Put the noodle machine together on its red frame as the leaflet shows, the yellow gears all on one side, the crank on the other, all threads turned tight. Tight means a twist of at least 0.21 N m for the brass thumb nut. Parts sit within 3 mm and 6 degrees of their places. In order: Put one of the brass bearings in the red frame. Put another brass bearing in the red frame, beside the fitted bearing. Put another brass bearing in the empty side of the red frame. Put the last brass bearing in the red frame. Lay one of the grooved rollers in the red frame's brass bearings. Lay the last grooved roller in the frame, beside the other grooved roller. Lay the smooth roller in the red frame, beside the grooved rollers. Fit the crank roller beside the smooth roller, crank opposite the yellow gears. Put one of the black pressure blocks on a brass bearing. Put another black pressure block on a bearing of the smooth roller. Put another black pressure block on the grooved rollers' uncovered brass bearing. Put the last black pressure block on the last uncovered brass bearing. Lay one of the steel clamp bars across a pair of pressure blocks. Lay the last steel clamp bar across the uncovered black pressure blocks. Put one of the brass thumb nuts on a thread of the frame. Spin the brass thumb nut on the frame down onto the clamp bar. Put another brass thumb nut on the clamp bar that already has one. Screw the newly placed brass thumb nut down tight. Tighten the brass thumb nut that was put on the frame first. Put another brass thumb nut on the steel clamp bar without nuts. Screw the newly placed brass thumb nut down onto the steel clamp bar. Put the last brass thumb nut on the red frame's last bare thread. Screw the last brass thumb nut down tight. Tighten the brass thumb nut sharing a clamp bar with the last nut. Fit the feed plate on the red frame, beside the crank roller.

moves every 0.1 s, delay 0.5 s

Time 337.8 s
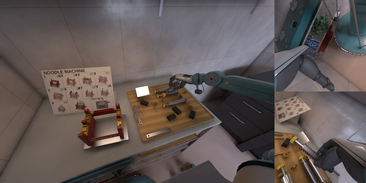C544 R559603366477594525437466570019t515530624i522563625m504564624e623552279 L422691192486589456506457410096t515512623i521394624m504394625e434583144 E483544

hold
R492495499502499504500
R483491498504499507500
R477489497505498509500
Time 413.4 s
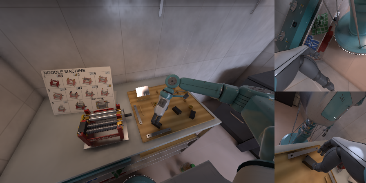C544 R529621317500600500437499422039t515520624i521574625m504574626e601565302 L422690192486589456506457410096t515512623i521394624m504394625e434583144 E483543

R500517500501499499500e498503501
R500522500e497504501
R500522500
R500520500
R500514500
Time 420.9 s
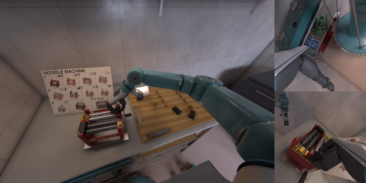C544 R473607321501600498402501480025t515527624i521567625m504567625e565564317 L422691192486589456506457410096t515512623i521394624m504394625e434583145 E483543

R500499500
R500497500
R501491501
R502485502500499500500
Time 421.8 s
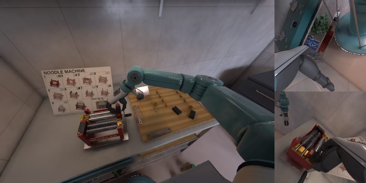C544 R473605322501600498402501480038t514521624i522573625m504574625e565564317 L422691192486589456506457410096t515512623i521394624m504394625e434583144 E483543

R550505521500493500500e534498490
R552508519500493500500e533500488
R553510517500494500500
R553511515500495500500
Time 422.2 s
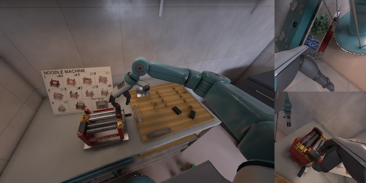C544 R480597326501600499403501476039t515520624i522574625m504574625e570560317 L422691192486589456506457410096t515512623i521394624m504394625e434583144 E483543

R553512513500495500500
R553512511501495500500
R554514509500495500500
R554515507500496500500
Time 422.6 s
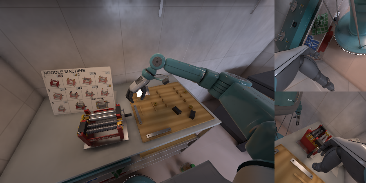C544 R498598333501600499406500467039t515520624i522574625m504574625e585559313 L422691192486589456506457410096t515512623i521394624m504394625e434583144 E483543

R553517505500496500500e522495484
R552518503500497499500
R552520501500497499500
R548522499
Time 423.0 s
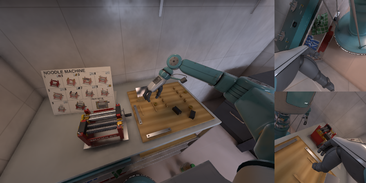C544 R524604340500600500409500459039t515520624i522574625m504574625e597560306 L422690192486589456506457410096t515512623i521394624m504394625e434583144 E483543

R541522498500498500500
R531518498
R520513499
R510508499
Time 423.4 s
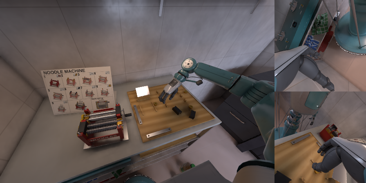C544 R547610342499600500411499454039t515520624i522574625m504574625e607559299 L422690192486589456506457410096t515512623i521394624m504394625e434582144 E483544

R504503500
hold
hold
hold
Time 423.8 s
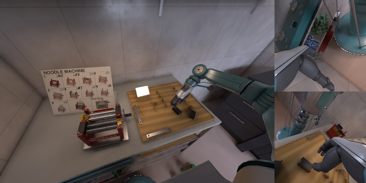C544 R565619342499600500413499451039t515520624i522574625m504574625e612559294 L422690192486589456506457410096t515512623i521394624m504394625e434582144 E483543

R499504500
R499509500
R500517500501499499500
R500522500
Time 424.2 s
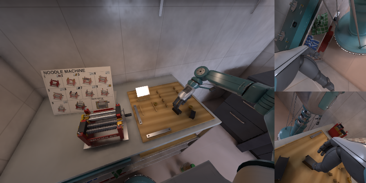C544 R568621341499600500413499451039t515520624i522574625m504574625e612560293 L422690192486589456506457410096t515512623i521394624m504394625e434582144 E483543

R499522500
R500520500
R500514500
R500508500
hold
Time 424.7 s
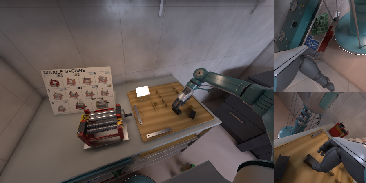C544 R568625341500600500413500451039t515520624i522574625m504574625e612561293 L422690192486589456506457410096t515512623i521394624m504394625e434582144 E483543

hold
Rt500502500i500497500m500498500
Rt500508500i500492500m500492500
Rt500506500i500493500m500494500
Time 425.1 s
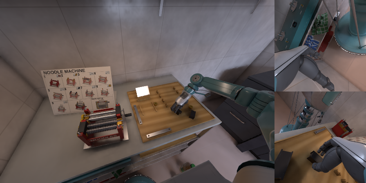C544 R568633341500600500413500450039t515520624i522574625m504574625e610565294 L422690192486589456506457410096t515512623i521394624m504394625e434582144 E483543

Rt500506499i499496499m501498499
Rt499500500i500498500m500498500
Rt500498500i500501500m500496500
hold
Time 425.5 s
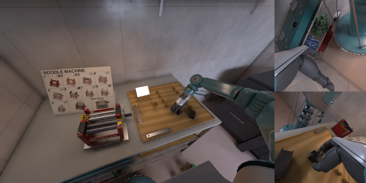C544 R568634342500600501413500450036t515521624i522572625m504572625e610565294 L422690192486589456506457410096t515512623i521394624m504394625e434582144 E483543

Rt500500501i500499500m500501500
Rt501510498i500493498m500499499
Rt501519495i499488497m500496498
Rt502523492i499485495m501492497
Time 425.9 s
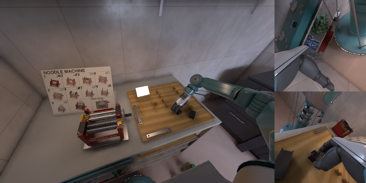C544 R568634342500600501413500450026t515527624i521567625m504568625e610565294 L422690192486589456506457410096t515512623i521394624m504394625e434582144 E483543

Ri499486496
Rt502520494i499485496
hold
hold
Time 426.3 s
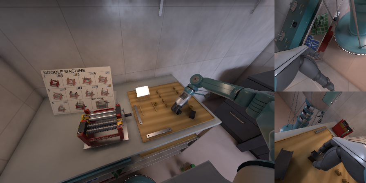C544 R568634342500600501413500450025t515526624i521566625m504566625e610565294 L422690192486589456506457410096t515512623i521394624m504394625e434582144 E483543

R500498500t502521493i500486495
R500495500
R498488499
R495482498500501500500
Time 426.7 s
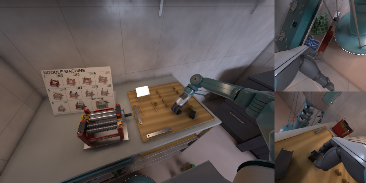C544 R568634342500600501413500450022t515528624i521565625m505565625e610565294 L422690192486589456506457410096t515512623i521394624m504394625e434582144 E483543

R488475495500502500500
R480471492501503501500e508486495
R471470488502505501500e508486495
R463472485502506501500e506490496
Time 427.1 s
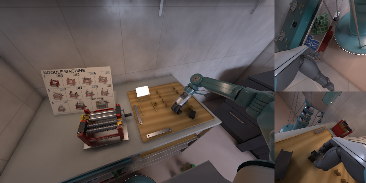C544 R567633341500600501413500450022t515528624i521564625m505565625e610564294 L422690192486589456506457410096t515512623i521394624m504394625e434582144 E483543

R458475483502506502500e503494499
R455477482502506502500e500497501
R454479481502506501500e496498505
R454480481501506501500
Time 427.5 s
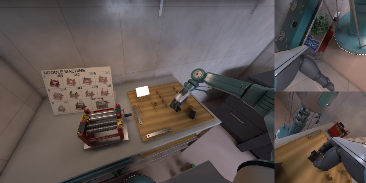C544 R561622339500600502411501453022t515528624i521564625m505565625e613561292 L422691192486589456506457410096t515512623i521394624m504394625e434583144 E483543

R454481482501505502500
R453482482502505502500
R452483481502505501500
R452484480501505501500
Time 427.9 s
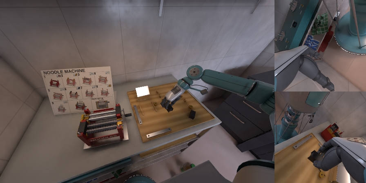C544 R542611332499600506408501462022t515528624i521564625m505565625e614557292 L422690192486589456506457410096t515512623i521394624m504394625e434583144 E483544

R452485481501504501500e472502523
R452485481501504501500e467500525
R452485481501503501500
R453485481501503501500
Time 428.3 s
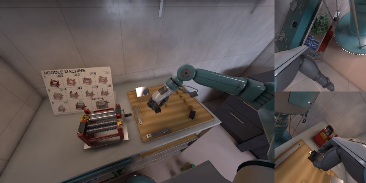C544 R525604325498600508405501468022t515528624i521564625m505565625e609558297 L422691192486589456506456410096t515512623i521394624m504394625e434583144 E483543

R453486481501503501500t503521493
R455489482501502501500
R462497485501502500500
R471505488
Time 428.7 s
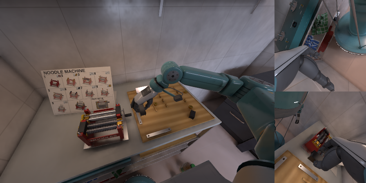C544 R502597315498599510403501475022t515528624i521564625m505565625e597559307 L422690192486589456506456410096t515512623i521394624m504394625e434582144 E483543

R482511493
R492515497
R497513499500500501500
R499508499
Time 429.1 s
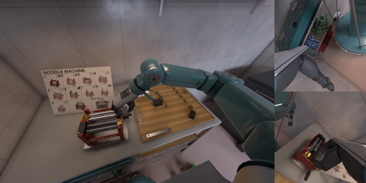C544 R482591308498599512402501478022t515528624i521564625m505565625e578559316 L422690192486589456506456410096t515512623i521394624m504394625e434582144 E483543

R500504500
hold
hold
hold
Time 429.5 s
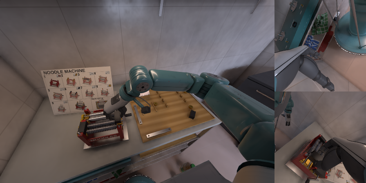C544 R475596305499599512402501480022t515528624i521564625m505565625e569562317 L422690192486589456506457410096t515512623i521394624m504394625e434582144 E483543

R502500500500500501500
R503500500499499501500
R502503500499499501500
R500506501
R499506500
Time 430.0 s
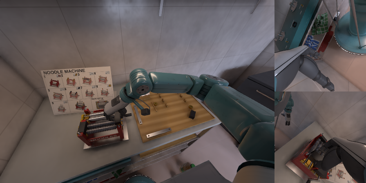C544 R475598305498599512402500479022t515528624i521564625m505565625e569563317 L422690192486589456506457410096t515512623i521394624m504394625e434582144 E483543

R500504500
R500502498
R501501498
R500501499498500500500
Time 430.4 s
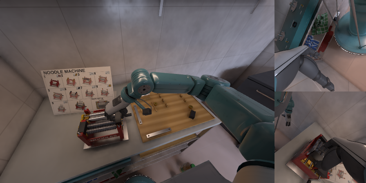C544 R476598305497599511402499479022t515528624i521564625m505565625e570564316 L422690192486589456506457410096t515512623i521394624m504394625e434582144 E483543

R500502501496500499500
R500504502493500498500
R500506503491500498500
R500509502493500498500
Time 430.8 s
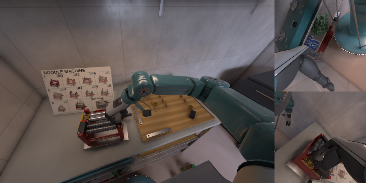C544 R476600305496599511402499479022t516528624i521564625m505565625e571565316 L422690192486589456506457410096t515512623i521394624m504394625e434582144 E483543

R501511501497500498500
R501511501500500498500t504521493
R501510500
R501506500e501499500
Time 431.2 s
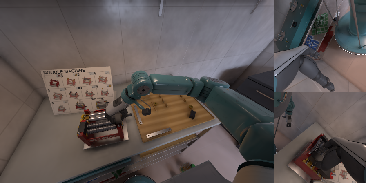C544 R476601305498600506402499479022t515528624i521565625m505565624e570565316 L422690192486589456506457410096t515512623i521394624m504394625e434582144 E483543

hold
hold
Rt503515496i499489497m499494499
Rt501505499i500496499m500498500
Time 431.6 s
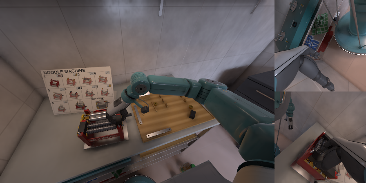C544 R476605306500600499402500479022t516528624i521565625m505565625e570567316 L422690192486589456506457410096t515512623i521394624m504394625e434582144 E483543

Rt500499500i500501500m500501500
Rt500499500i500501500
R501502500t500499500i500502500m500502500
Rt500498500i500502500m500502500
Rt500494500i500505500m500506500
Ri500505500
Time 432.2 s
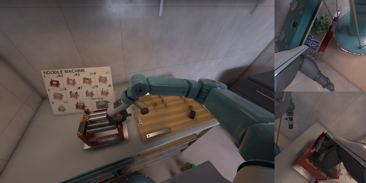C544 R476607306500600500402500479023t516528624i521565625m504565625e570567316 L422690192486589456506457410096t515512623i521394624m504394625e434582144 E483543

hold
hold
R500499501
R500497501
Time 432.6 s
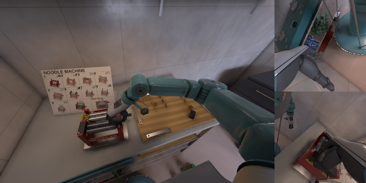C544 R476607305501600500402501479027t515526624i522568625m504568625e570567316 L422690192486589456506457410096t515512623i521394624m504394625e434582144 E483543

R500495500
R502490501
R505485503t500499500i500501500
R513481507500501500500
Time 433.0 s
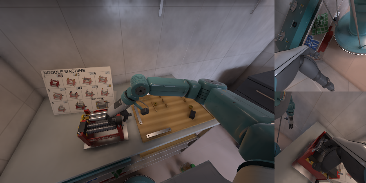C544 R476607306501600500402501479037t515521624i522573625m504573625e570567315 L422690192486589456506457410096t515512623i521394624m504394625e434582144 E483543

R522482512500502500500m500501500
R533487518500503500500
R542492522500504500500
R548497523500505500500
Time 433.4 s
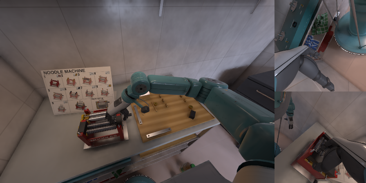C544 R477604306501600500402501479038t515521624i522573625m504573625e570566316 L422690192486589456506457410096t515512623i521394624m504394625e434582144 E483543

R550501523499506500500
R550503521499506500500
R550504520500507499500e540489475
R551506518500508499500
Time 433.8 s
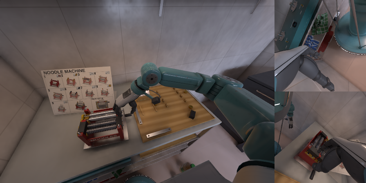C544 R488597312500600500402500482039t515520624i522574625m504574625e579562315 L422690192486589456506457410096t515512623i521394624m504394625e434582144 E483543

R552507517500509500500
R552509515500509500500
R552510513500510499500
R552510511500511499500
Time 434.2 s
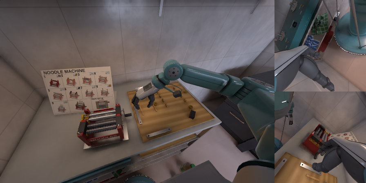C544 R506597321500600499401500490039t515520624i522574625m504574625e598560306 L422690192486589456506457410096t515512623i521394624m504394625e434582144 E483543

R552511510500511500500
R553513508500511500500
R553514506500512500500
R552515505500513499500
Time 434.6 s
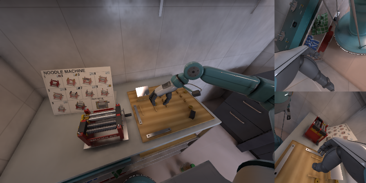C544 R531601329500600500400500504039t515520624i522574625m504574625e613555293 L422690192486589456506457410096t515512623i521394624m504394625e434583144 E483543

R552516504500514499500
R551519502500514500500
R550520500500514500500
R544520499500512499500
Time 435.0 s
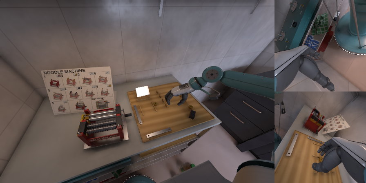C544 R551605332500600500402500519039t515520624i522574625m504574625e624548279 L422690192486589456506457410096t515512623i521394624m504394625e434583144 E483543

R536519499501510499500
R524515499501507500500
R515510499500505500500
R507505500
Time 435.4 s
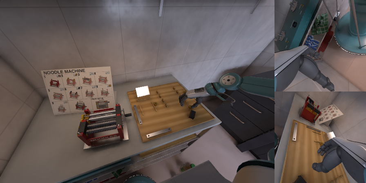C544 R576613334500600500409500541039t515520624i522574625m504574625e628541268 L422690192486589456506457410096t515512623i521394624m504394625e434583144 E483543

hold
hold
hold
hold
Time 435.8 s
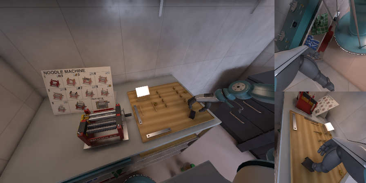C544 R590621334500600501415499553039t515520624i522574625m504574625e629538264 L422690192486589456506457410096t515512623i521394624m504394625e434583144 E483543

R499504500
R499509500
R499517500
R499522500
R499523500
R500519500
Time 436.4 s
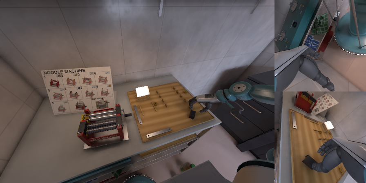C544 R591621334500600500416500554039t515520624i522574625m504574625e629538264 L422690192486589456506457410096t515512623i521394624m504394625e434583144 E483543

R500514500
R500508500
hold
hold
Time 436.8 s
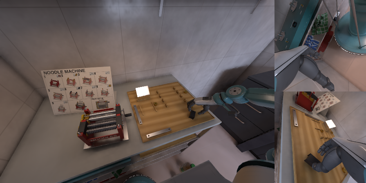C544 R591627333500600500416500554039t515520624i522574625m504574625e629540266 L422690192486589456506457410096t515512623i521394624m504394625e434583144 E483543

Rt500502500i500497500m500497500
Rt500508500i500492500m500492500
Rt500511500i500488500m500488500
Rt500502500i499498500m500499500
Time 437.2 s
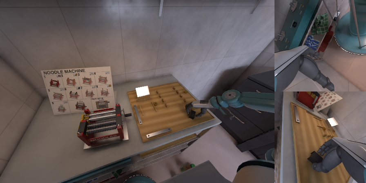C544 R590634334500600500416500554039t515520624i522574625m504574625e628543269 L422690192486589456506457410096t515512623i521394624m504394625e434583144 E483543

Rt501508498i499495498m500499499
Rt501517495i499490497m500496498
Rt502522493i500486495m500493497
Rt502520494i500487496m500494498
Rt502520494i499485496m500493498
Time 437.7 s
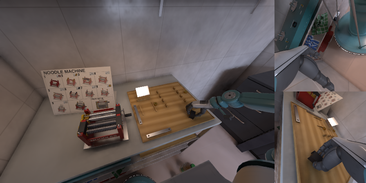C544 R591634334500600500416500554025t515526624i522567626m504567625e628543269 L422690192486589456506457410096t515512623i521394624m504394625e434583144 E483543

Ri499486496
hold
hold
R500498500
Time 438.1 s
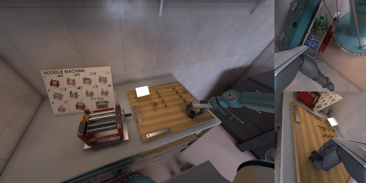C544 R591634334500600500416500554022t515529623i521566625m504566625e628543269 L422690192486589456506457410096t515512623i521394624m504394625e434583144 E483543

R500495500
R499488500
R495482500500499500500
R487477502500497500500
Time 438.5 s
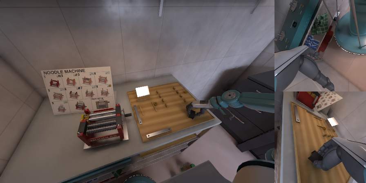C544 R591634334500600500416500554022t515529624i521565625m504566625e628543269 L422690192486589456506457410096t515512623i521394624m504394625e434583144 E483543

R477475504500495500500
R465476505501492500500
R456478505501491499500
R451480506501490499500
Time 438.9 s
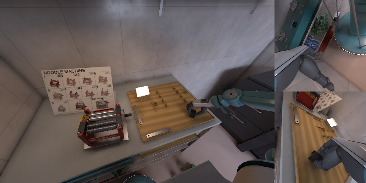C544 R590631334500600500416500554022t515529624i521565625m504566625e628542268 L422690192486589456506457410096t515512623i521394624m504394625e434583144 E483543

R449482506502490500500
R449484504502490500500
R448484503501490500500
R447485502501490500500e483516530
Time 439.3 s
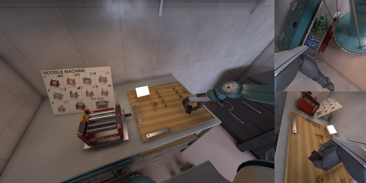C544 R581622335500600501412500547022t515529624i521565625m504566625e628541268 L422690192486589456506457410096t515512623i521394624m504394625e434583144 E483543

R447485501502490500500
R447485499502491500500
R448486498501491500500
R448486497501491500500
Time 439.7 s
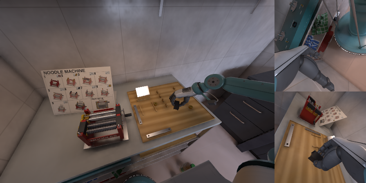C544 R557613337501600504405500532022t515529624i521565625m504566625e625547276 L422690192486589456506457410096t515512623i521394624m504394625e434583144 E483543

R448486496502492500500
R448486495502492500500e464504531
R448485494501493501500
R448485493501493501500
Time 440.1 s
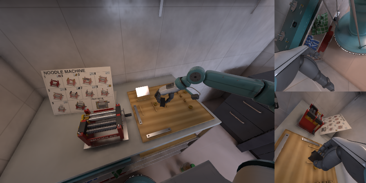C544 R534607338501600506402500518022t515529624i521565625m504566625e617554289 L422691192486589456506457410096t515512623i521394624m504394625e434583144 E483543

R448486491501493500500
R448486490501494500500
R449486489501494501500
R449488488501494501500
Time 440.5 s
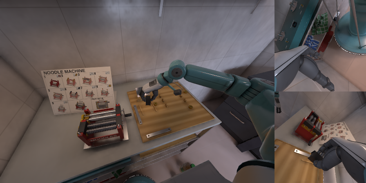C544 R511601336501600508400500506022t515529624i521565625m504566625e602559303 L422691192486589456506457410096t515512623i521394624m504394625e434583144 E483543

R449489487501495500500
R449493485502495500500e452493509
R448496484502495501500e452493505
R448498483501495501500
